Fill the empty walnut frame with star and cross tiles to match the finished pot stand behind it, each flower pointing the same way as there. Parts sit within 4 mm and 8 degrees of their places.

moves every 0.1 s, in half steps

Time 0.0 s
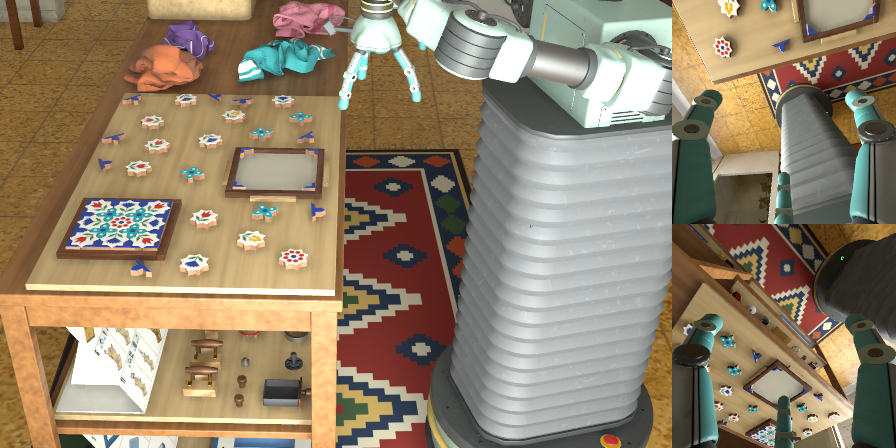C533 R528694747500600500527500404142t500418647i571541647m429541647e571643798 L517679644500600500473500596142t500582647i571459647m429459647e549634584

R493502492 L498502497
L500502488
R493500492 L507502475
L516502447
L530502416
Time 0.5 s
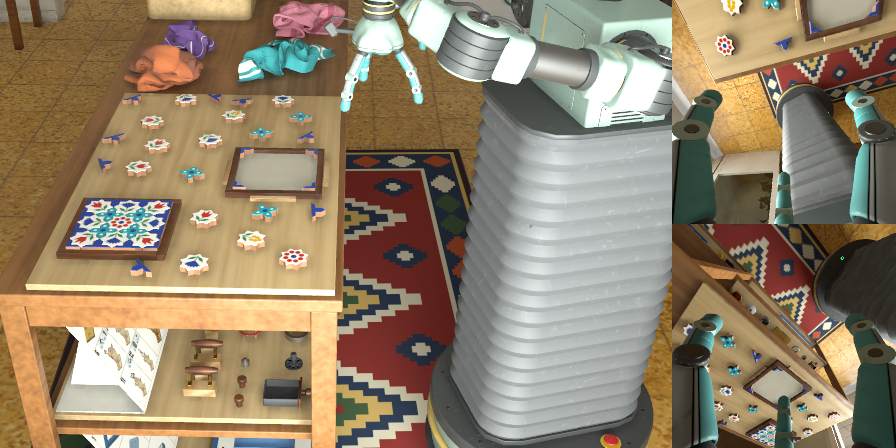C533 R528694747500600499527500404142t500418647i571541647m429541647e571643798 L518679642500600500473500596142t500582647i571459647m429459647e550634580

L544502383
L555502358
L560502343e585504359
L562502335e600506360
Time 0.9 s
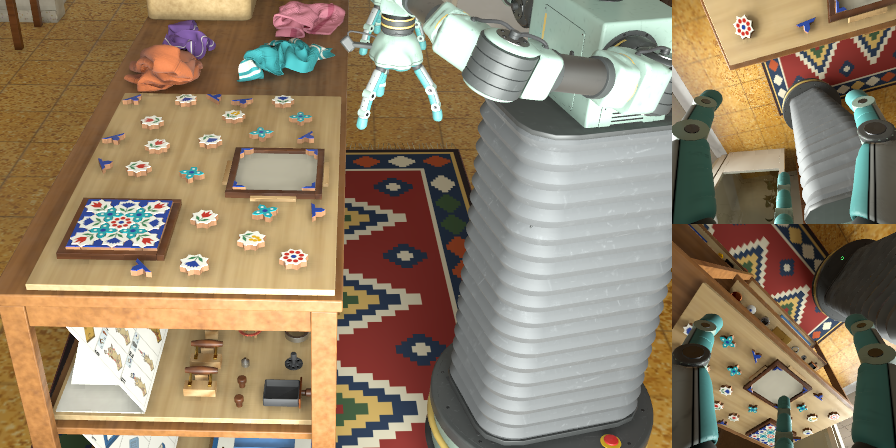C533 R528694746500600500527500404142t500418647i571541647m429541647e571643798 L527679621499600500473500596142t500582647i571459647m429459647e559634561

L560504343
L554504356
L545504385
L532502415
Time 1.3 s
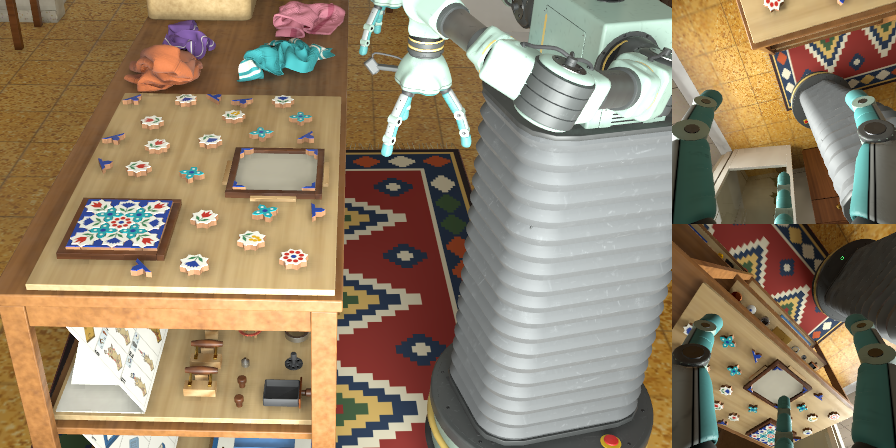C533 R528694746500600500527500404142t500418647i571541647m429541647e571643798 L537679597499600500473499596142t500582647i571459647m429459647e576636542

L519502448
L506502474
hold
hold
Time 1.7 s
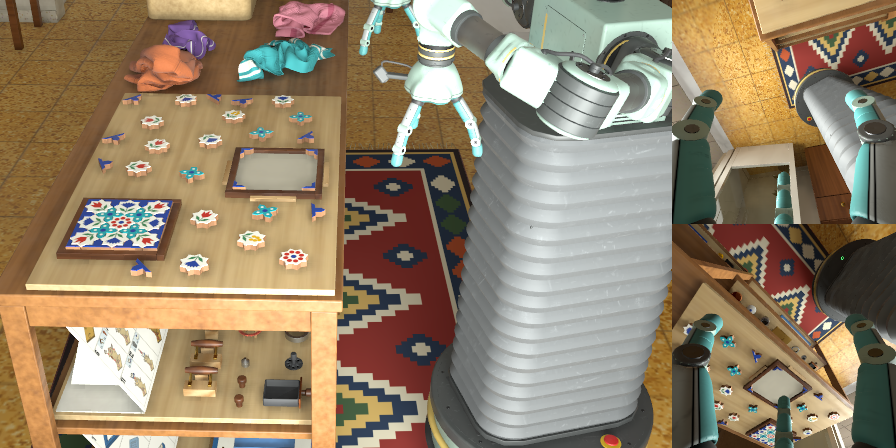C533 R528694746500600500527500404142t500418647i571541647m429541647e571643798 L539679591500600500473500596142t500582647i571459647m429459647e581636538

hold
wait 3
L495504496
hold
hold
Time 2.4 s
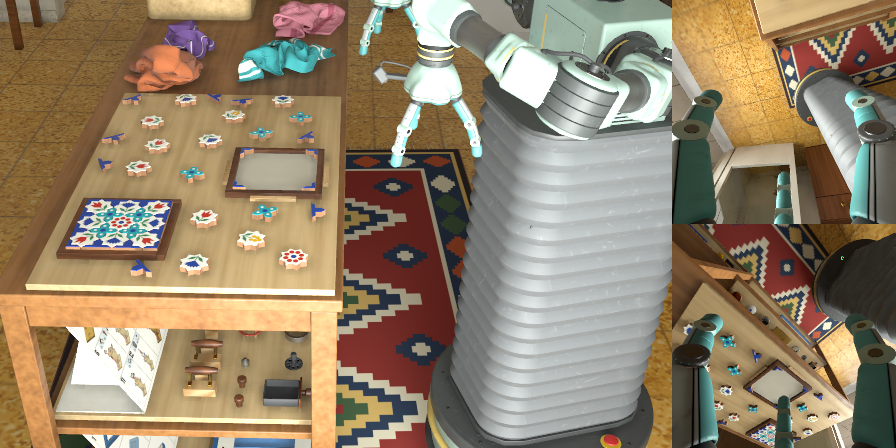C533 R528694747500600500527500404142t500418647i571541647m429541647e571643798 L539679591500600500473500596142t500582647i571459647m429459647e581636538

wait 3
R493502495
R487504498
R480504502497500499500
R475506505496500500500
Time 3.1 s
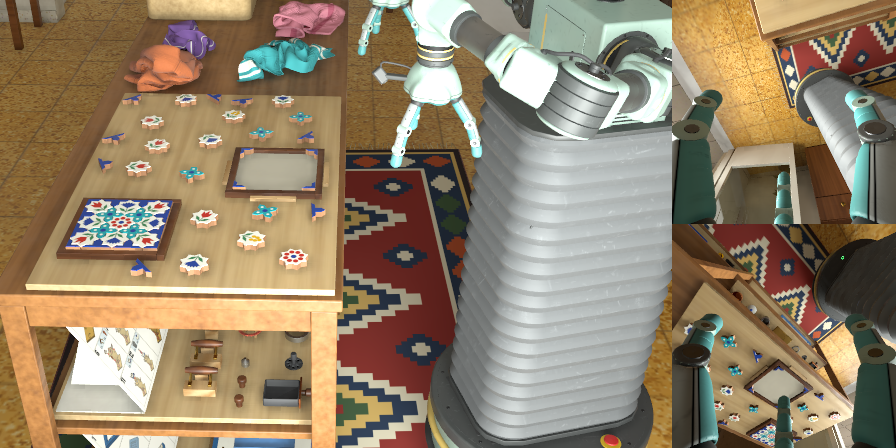C533 R527694747500600499527499404142t500418647i571541647m429541647e571643798 L539679591500600500473500596142t500582647i571459647m429459647e581636538

R469508511494498501500e514538513
R464512514492498502500e514544513
R457516518490496503500e513544511
R450520517490496503500
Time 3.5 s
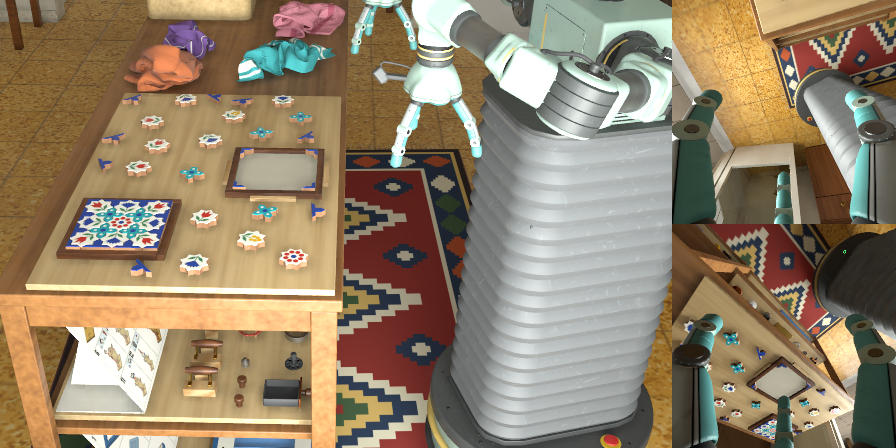C533 R523696751499600494529494404142t500418647i571541647m429541647e572646799 L539679591500600500473500596142t500582647i571459647m429459647e581636538

R445522520489494504500e509540508 L496504498
R446566515486482496500e489600504
R429528520491488505500
R430526515491490501500
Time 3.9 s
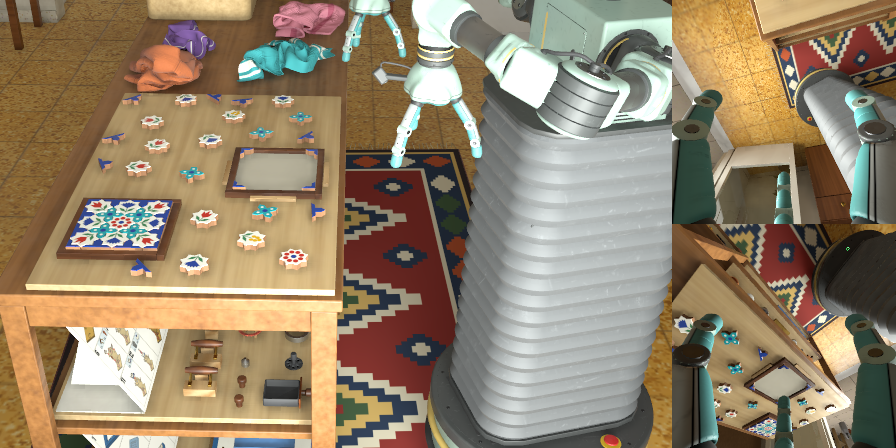C533 R515703756499599487535488407142t500418647i571541647m429541647e571660800 L539679591500600500473500596142t500582647i571459647m429459647e581636538

R422508517495492503500e473538490
R433528515496486500500e482512492
R434536513497482502500e482506492
R432536509497478502500e478506490
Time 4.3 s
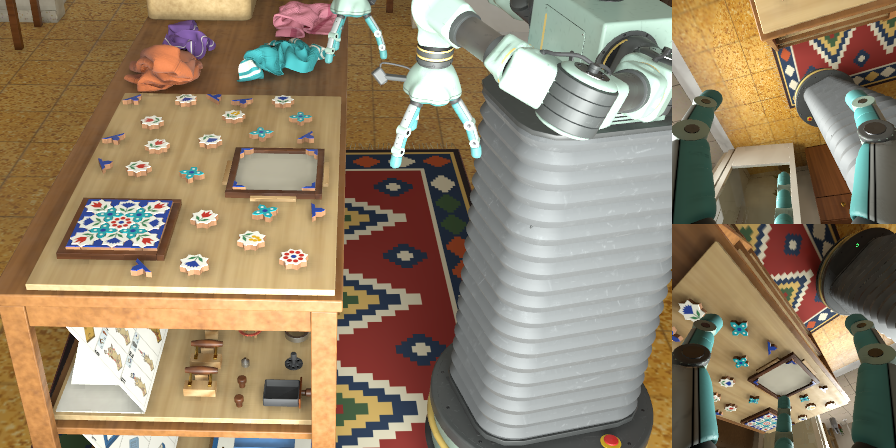C533 R505706758499599483542485411142t500418647i571541647m429541647e564668796 L539680590500600500473500596142t500582647i571459647m429459647e581636538

R431534508498476501500e470506485
R430532503501474502500e467502482
R431526500504474502500e466500480
R431520500506474503500e466490480
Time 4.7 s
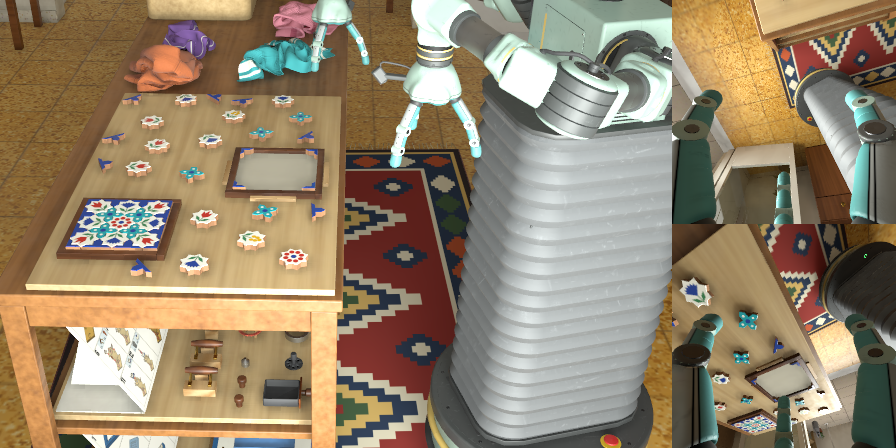C533 R494711759501599483555485418142t500418647i571541647m429541647e556671791 L539679591500600500473500596142t500582647i571459647m429459647e581636538

R434512501509474504500e466484480
R436506502511474503500e465480479
R441498502511476503500e467478479
R445494504513478502500e470476480
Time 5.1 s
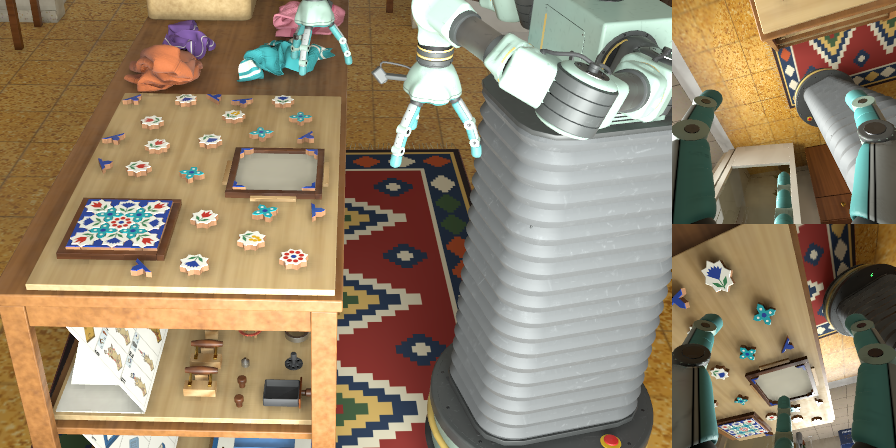C533 R484712759502599488567490426142t500418647i571541647m429541647e547669786 L539679591500600500473500596142t500582647i571459647m429459647e581636538

R447488505514480504500e474474483
R453486506514482504500e481470488
R460484507512484505500
R466484508511486503500
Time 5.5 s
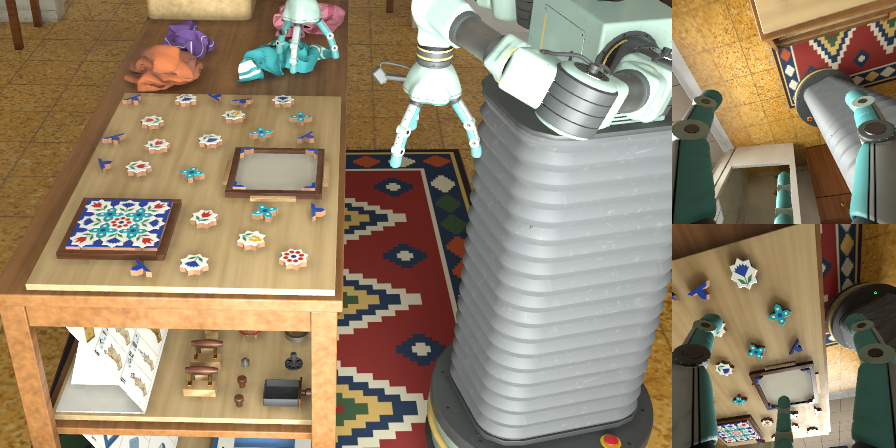C533 R477710761501600495574497433142t500418647i571541647m429541647e541665781 L539680591500600500473500596142t500582647i571459647m429459647e581636538

R472486507510488501500
R477488504507492500500
R483492503505496501500
R489496501503498501500
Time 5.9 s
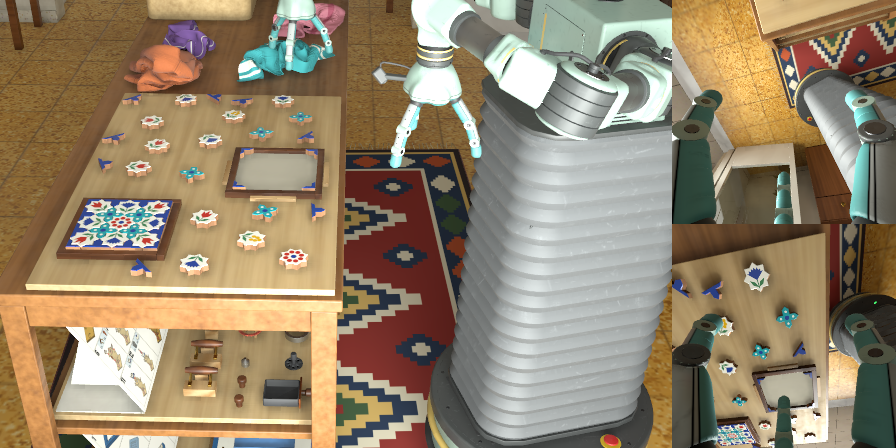C533 R474708762500600499577500436142t500418647i571541647m429541647e538662778 L539680591500600500473500596142t500582647i571459647m429459647e581636538

hold
R497500499
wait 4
R495504496
R494504497
hold
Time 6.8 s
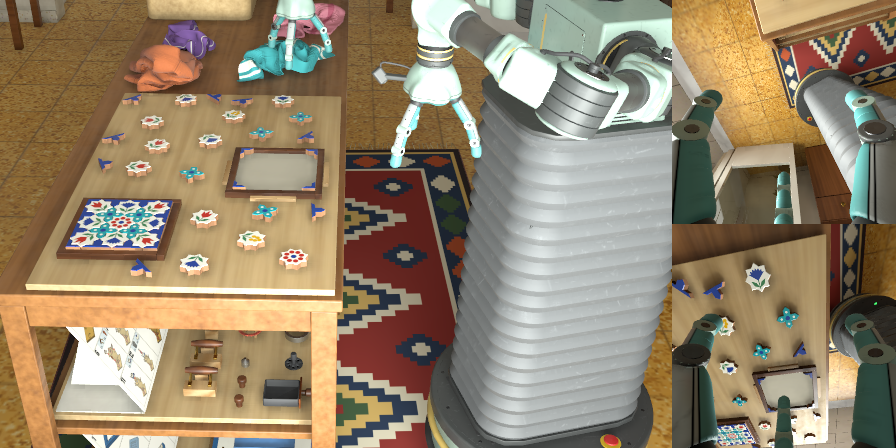C533 R474707762500600500577500436142t500418647i571541647m429541647e538662778 L539679591500600500473500596142t500582647i571459647m429459647e581636538

hold
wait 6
R496504498t500501500i499500500m501500500
R497516499t500509500i492496500m508496500
R497536499t500512500i490494500m510494500
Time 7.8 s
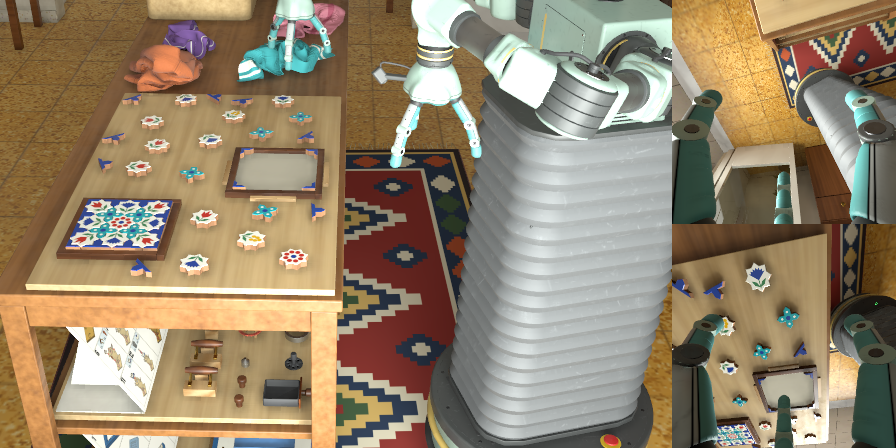C533 R474708762500600500577500436142t500419647i570540647m430540647e538663778 L539680591500600500473500596142t500582647i571459647m429459647e581636538

R498574501t500511500i491494500m509494500
R496606500t500507499i491495499m509495499
R496632500t500506500i491495500m509495500
R496638500t500505500i491495500m509495500
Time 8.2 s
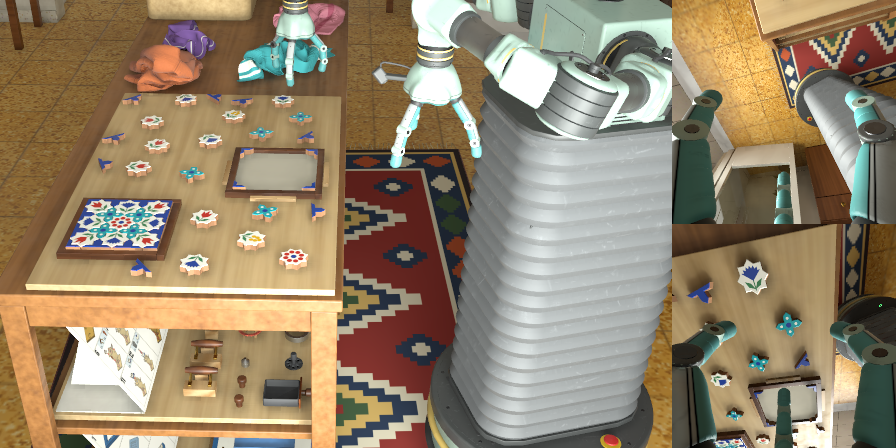C533 R474719762500600500577500436115t500433647i556533647m444533647e538669778 L539679591500600500473500596142t500582647i571459647m429459647e581636538

R497626499t500506500i490494500m510494500
R497606499501500502500t500507500i490494500m510494500
R498578497t500508500i490494500m510494500
R497554499t500508500i490494500m510494500
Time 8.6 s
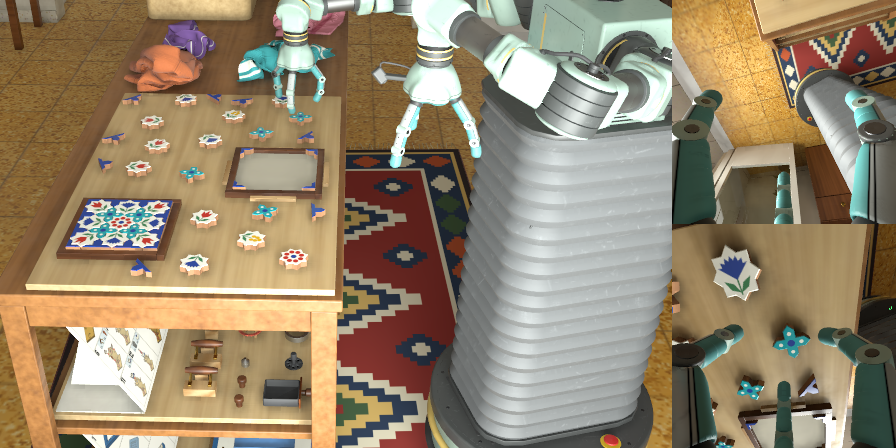C533 R474739762500600500577500437092t500441647i545526647m455526647e539678777 L539680591500600500473500596142t500582647i571459647m429459647e581636538

R497530499t500508500i490494500m510494500
Rt500508500i496497500m504497500
Rt500509500i496498500m504498500
Rt500512500
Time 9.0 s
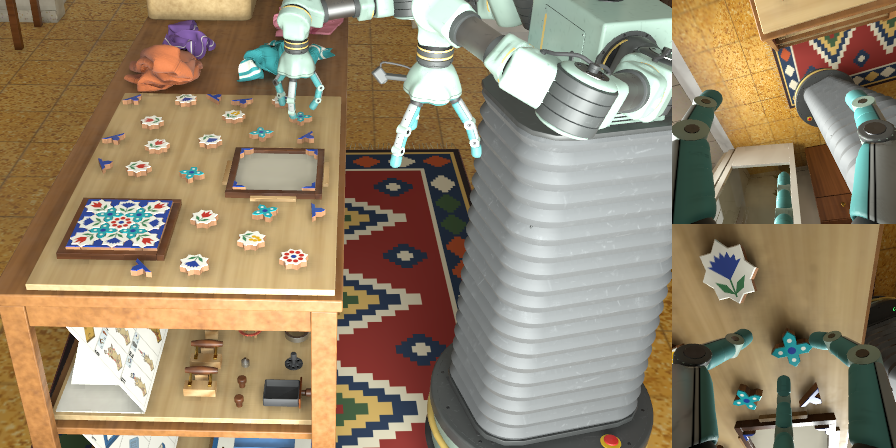C533 R474744762500600500577500437069t500453647i535520647m465520647e539680776 L539679591500600500473500596142t500582647i571459647m429459647e581636538

Rt500506499i489494497m511494497
Rt500502500i499499500m501499500
Rt500505499i495497499m505497499
Rt500502500i504502501m496502501
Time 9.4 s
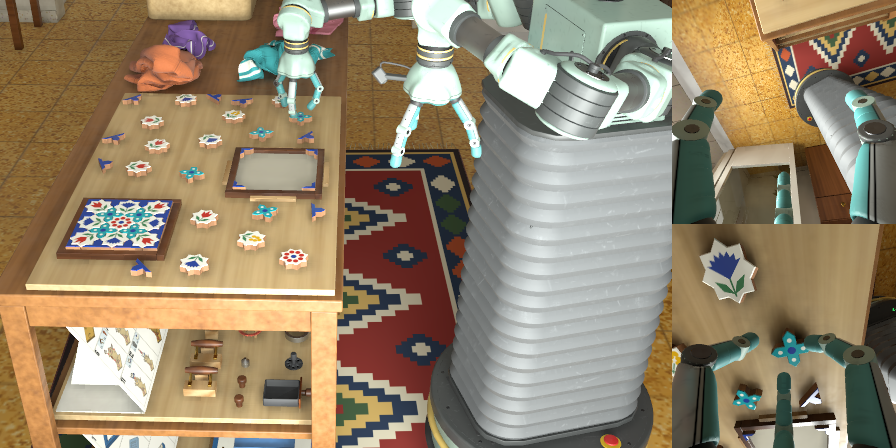C533 R474744762500600500577500437056t500461646i530517646m470517646e539680776 L539679591500600500473500596142t500582647i571459647m429459647e581636538

hold
hold
hold
R494522501499502498500t500504500i496498500m504498500
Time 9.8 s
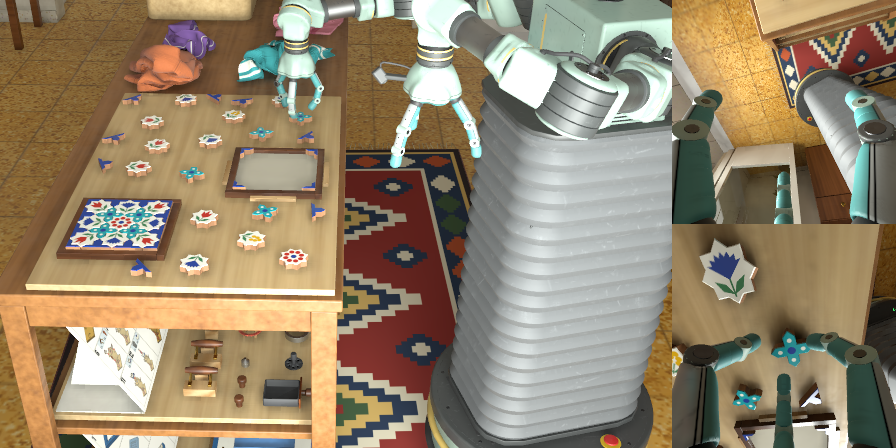C533 R474744762500600500577500437059t500462646i533519647m467519647e539680776 L539680591500600500473500596142t500582647i571459647m429459647e581636538

R495538503499506498500
R495542503t500504500i496498500m504498500
R496532500t500504500i496498500m504498500
Rt500504500i496498500m504498500
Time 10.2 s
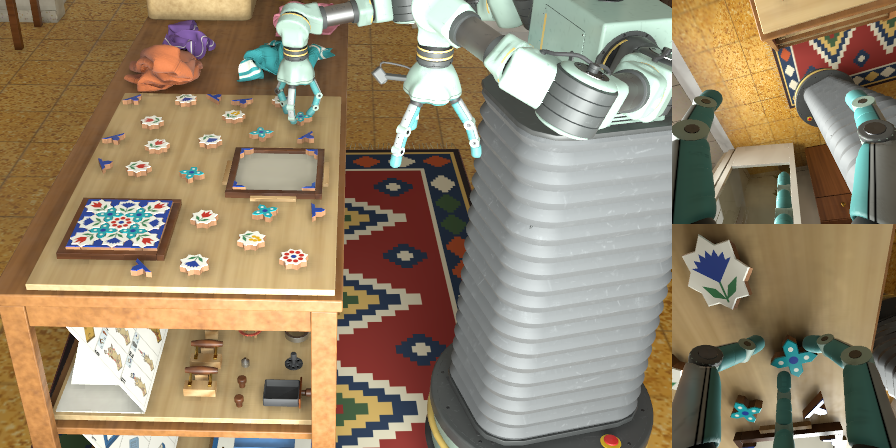C533 R474749763500600500576499435049t500467646i528516646m472516646e539682775 L539680591500600500473500596142t500582647i571459647m429459647e581636538

Rt500504500i496498500m504498500
R496504500t500504500i496498500m504498500
Rt500504500i496498500m504498500
Rt500504500i496497500m504497500
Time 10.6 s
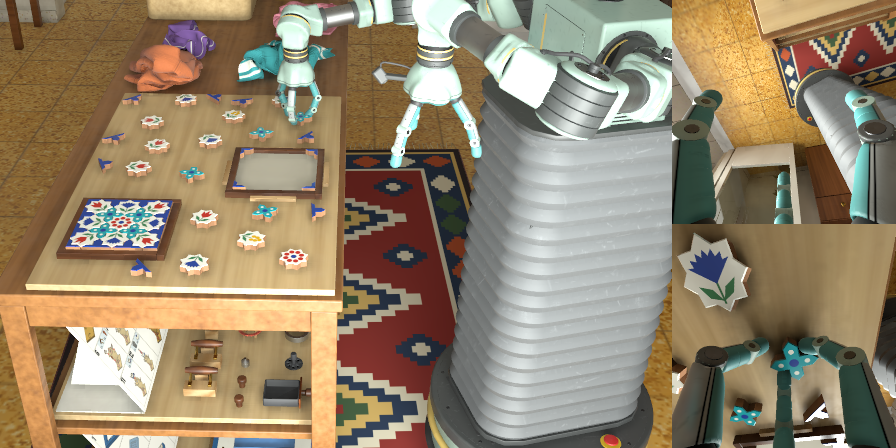C533 R474750763500600500576500435039t500472646i524514647m477514646e539682775 L539679591500600500473500596142t500582647i571459647m429459647e581636538

Rt500504500i496497500m504497500
Rt500504500i496497500m504497500
Rt500504501i499499500m500501500
Rt500504500
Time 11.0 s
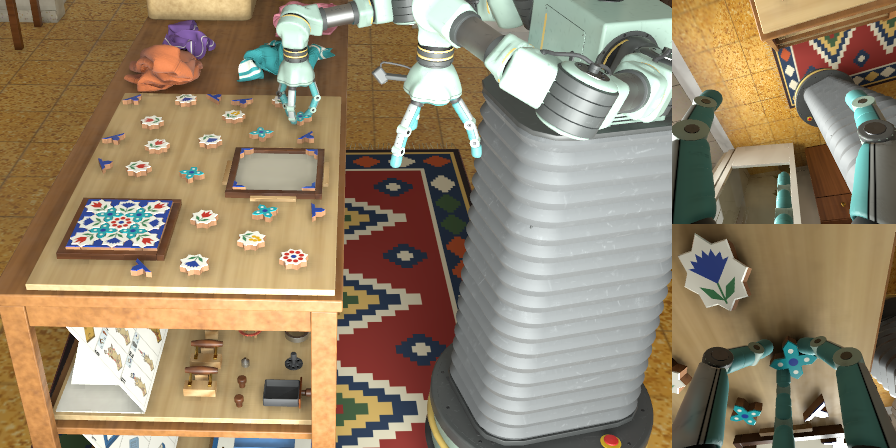C533 R474750763500600500576499435032t500477646i523513647m479512647e539682775 L539679591500600500473500596142t500582647i571459647m429459647e581636538

Rt500505500i499500499m500501499
Rt500505500
Rt500505500
Rt500505500
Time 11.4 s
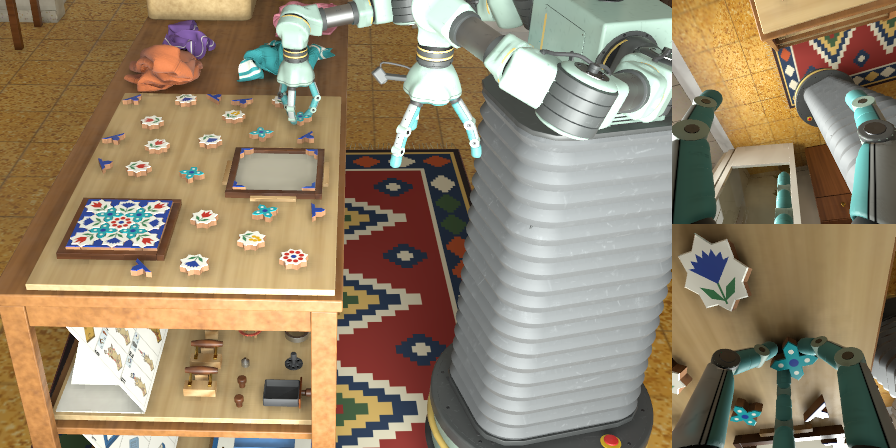C533 R474750763500600500576499435029t500484647i523513647m478513646e539682775 L539680591500600500473500596142t500582647i571459647m429459647e581636538

Rt500505500i499500500
Rt500505500
Rt500505500
Rt500505500
